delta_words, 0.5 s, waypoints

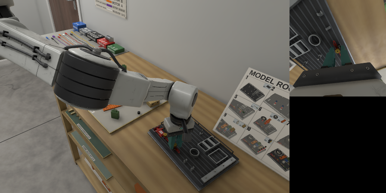R 133 595 500, 0 100 0, -96 0 -29, 22. Base. Camera 649, 2 60 80, 100 -3 0

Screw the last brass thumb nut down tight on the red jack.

R up 1 ccw 68 B500500500
